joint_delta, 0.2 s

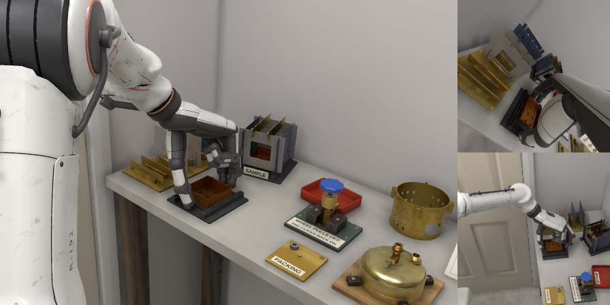R joints -43 16 100 -63 62 44, 579 301 24, 1 -30 -95, 100 3 0, 89, tips 21 11 177, 33 123 178, 9 121 178, -14 58 89, -31 56 80. Torso joints 270. Base. Camera -27 -287 523, 67 59 -45, 68 -73 5

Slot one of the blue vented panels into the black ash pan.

R500500500500500500499t500500500i500498500m500500500r500500503l500500503
